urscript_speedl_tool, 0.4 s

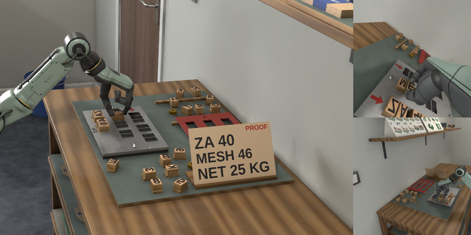R -149 757 1722, 2 100 1, 96 -3 29, 13, tips 20 34 148, 20 78 150, 8 54 75, -14 52 68. Base. Camera 819, 2 41 91, 100 -5 0

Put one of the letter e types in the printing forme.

speedl(in_tool([0.000, 0.000, 0.013, 0.00, 0.00, 0.00]), a=5)
rq_move(255)
set_thumb([0.000, -0.008, 0.002])
set_index([0.000, 0.006, 0.002])
set_middle([0.000, 0.000, 0.000])
set_ring([0.000, 0.000, 0.000])
set_base([0.000, 0.000, 0.000])
